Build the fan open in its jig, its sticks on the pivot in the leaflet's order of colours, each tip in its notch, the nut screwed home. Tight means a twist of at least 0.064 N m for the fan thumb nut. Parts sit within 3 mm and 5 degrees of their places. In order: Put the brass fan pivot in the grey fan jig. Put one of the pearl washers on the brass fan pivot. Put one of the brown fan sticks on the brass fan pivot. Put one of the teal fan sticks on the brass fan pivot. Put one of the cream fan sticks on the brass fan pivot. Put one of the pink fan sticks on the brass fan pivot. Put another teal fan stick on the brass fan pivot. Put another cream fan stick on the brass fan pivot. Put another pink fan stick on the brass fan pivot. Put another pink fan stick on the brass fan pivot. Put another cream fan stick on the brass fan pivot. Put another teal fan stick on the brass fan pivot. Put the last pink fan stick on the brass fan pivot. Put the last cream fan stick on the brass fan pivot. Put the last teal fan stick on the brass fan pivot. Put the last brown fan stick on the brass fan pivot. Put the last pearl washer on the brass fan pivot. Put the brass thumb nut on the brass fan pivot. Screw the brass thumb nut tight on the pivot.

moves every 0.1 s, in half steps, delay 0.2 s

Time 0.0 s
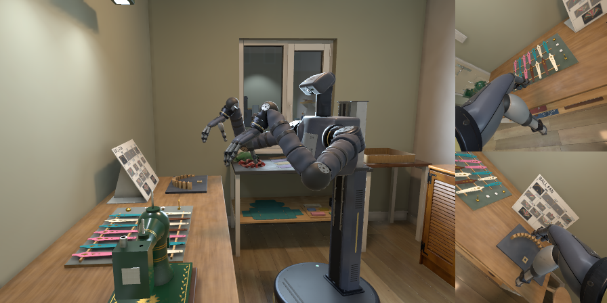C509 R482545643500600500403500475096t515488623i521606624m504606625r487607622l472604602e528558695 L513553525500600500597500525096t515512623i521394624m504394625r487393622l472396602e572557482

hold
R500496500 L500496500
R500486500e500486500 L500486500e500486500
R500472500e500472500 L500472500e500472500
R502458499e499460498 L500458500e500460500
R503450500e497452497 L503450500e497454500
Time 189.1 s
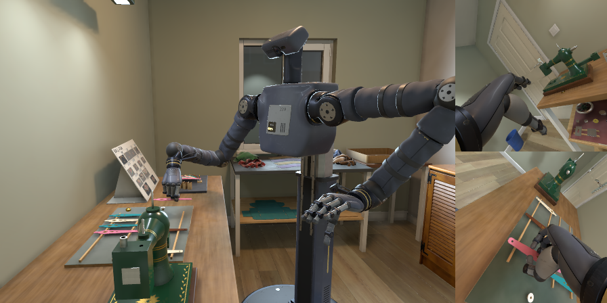C509 R447596540499600501508501400007t517529607i518560608m507544571r490540563l478540557e492565621 L555576421440570460558572538096t515512623i521394624m504394625r487393622l472396602e632495419

R496502610500498500500e540466563
R499502611e542468556
R499502611502498499500e541472546
R499502611502496499500
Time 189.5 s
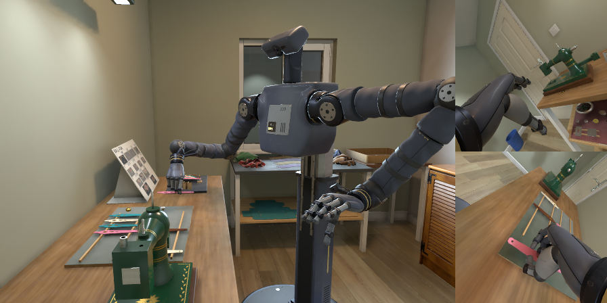C509 R446596564499600501509501400007t517529607i518560608m507544571r490540563l478540557e501558637 L555576421440570460558572538096t515512623i521394624m504394625r487393622l472396602e632495419

R498502609
R496502610
R497502612502498499500
R499502611
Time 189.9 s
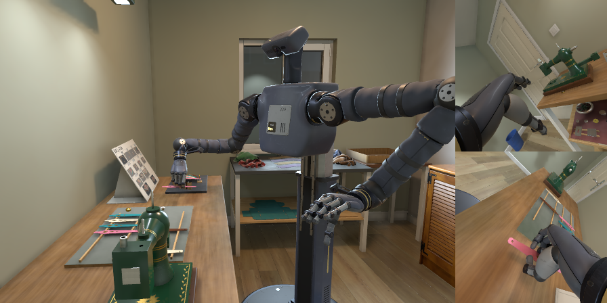C509 R446596588499600501511501401007t517529607i518560608m507544571r490540563l478540557e510552646 L555576421440570460558572538096t515512623i521394624m504394625r487393622l472396602e632495419

R498502609
R498504609502498499500
R498502609
R497502612
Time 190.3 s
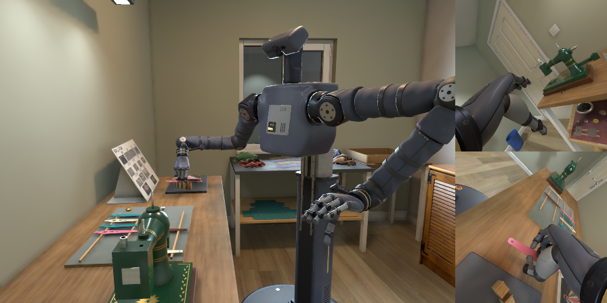C509 R445596612499600500512501401007t517529607i518560608m507544571r490540563l478540557e515548651 L555576421440570460558572538096t515512623i521394624m504394625r487393622l472396602e632495419

R497502612503498500500
R499504611
R499504608502498499500
R499504598
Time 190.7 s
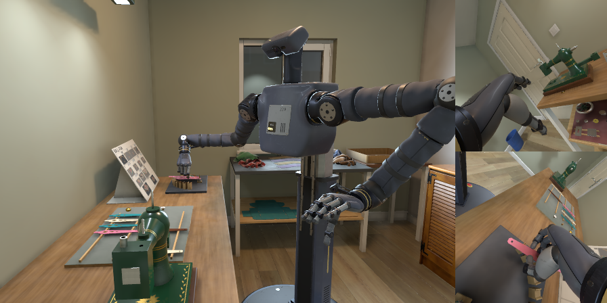C509 R445596637499600500514501401007t517529607i518560608m507544571r490540563l478540557e515544653 L555576421440570460558572538096t515512623i521394624m504394625r487393622l472396602e632495419

R497502583502498499500
R499502558
R500502534
R500502516
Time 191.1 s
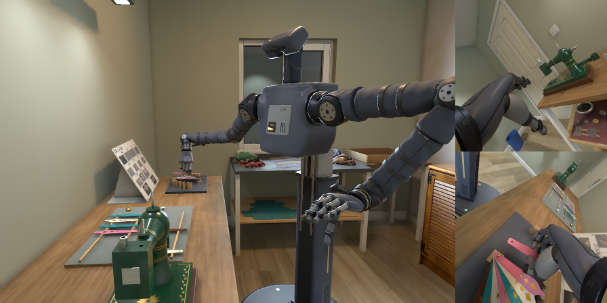C509 R444596658499600500515500401007t517529607i518560608m507544571r490540563l478540557e509539655 L555576421440570460558572538096t515512623i521394624m504394625r487393622l472396602e632495419

hold
hold
R500500500
hold
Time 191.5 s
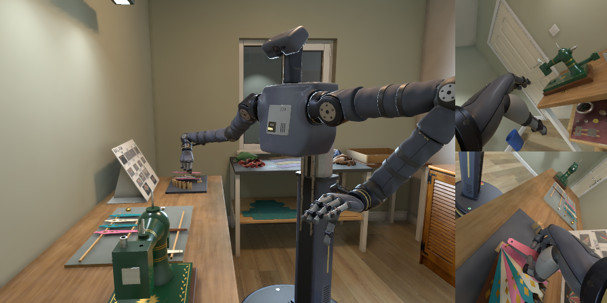C509 R444596663499600501515501401007t517529607i518560608m507544571r490540563l478540557e507537655 L555576421440570460558572538096t515512623i521394624m504394625r487393622l472396602e632495419

R501502502502500499500
R501504502502500496500
R500506503499500493500
R500508503499500493500
R500508503500500494500
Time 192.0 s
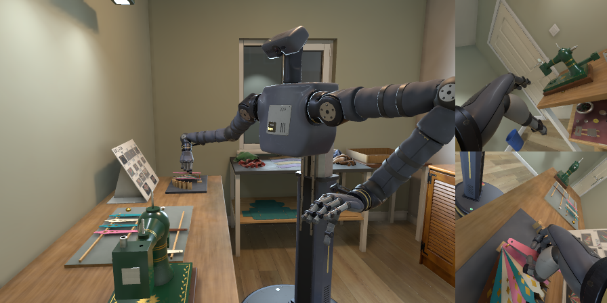C509 R445597663502600502515501401007t517529607i518560608m507544571r490540563l478540557e506537655 L556576421440570460558572538096t515512623i521394624m504394625r487393622l472396602e632495419

R500506503500500494500
R500504503
R500506500
R502508499
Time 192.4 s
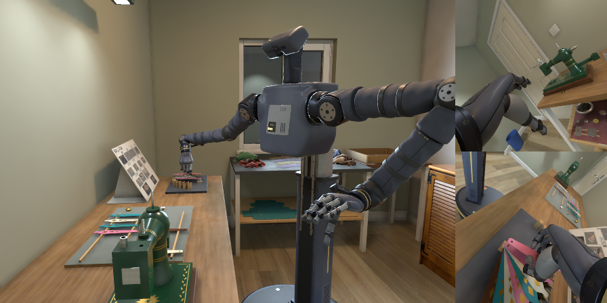C509 R445598664506600501515500401007t517529607i518560608m507544571r490540563l478540557e503536654 L555576421440570460558572538096t515512623i521394624m504394625r487393622l472396602e632495419

R500508500
R500508500
R500506500
R500508500
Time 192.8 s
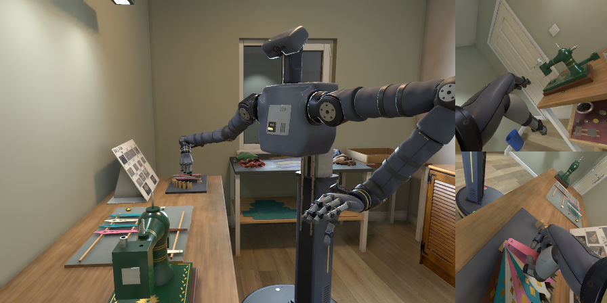C509 R445600664506600501515500401007t517529607i518560608m507544571r490540563l478540557e502537654 L555576421440570460558572538096t515512623i521394624m504394625r487393622l472396602e632495419

R500508500
R500506500
R500506500
R500506500
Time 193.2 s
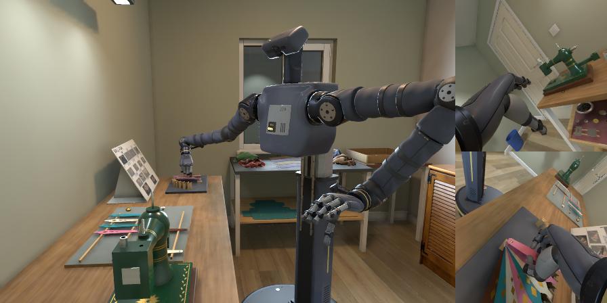C509 R445602664506600501515500401007t517529607i518560608m507544571r490540563l478540557e502537653 L555576421440570460558572538096t515512623i521394624m504394625r487393622l472396602e632495419

R500506500
R500504500
hold
hold
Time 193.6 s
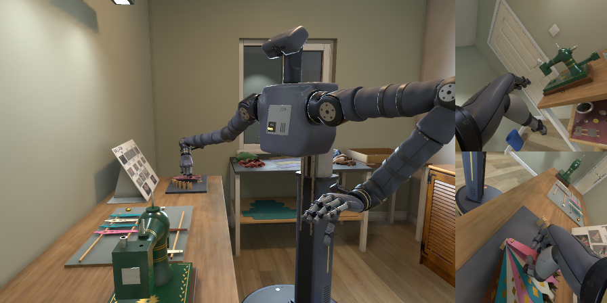C509 R445603664506600501515500401007t517529607i518560608m507544571r490540563l478540557e501537653 L555576421440570460558572538096t515512623i521394624m504394625r487393622l472396602e632495419

R502504499
R502510499
R500512500
R500510500
hold
